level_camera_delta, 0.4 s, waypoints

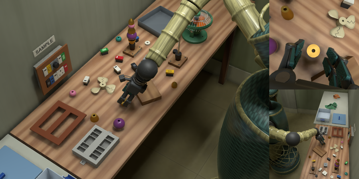R -77 1334 1189, -43 89 14, 30 0 95, 62. Camera 1396, -2 73 68, 100 3 0

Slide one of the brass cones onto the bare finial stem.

R495517501500500500500
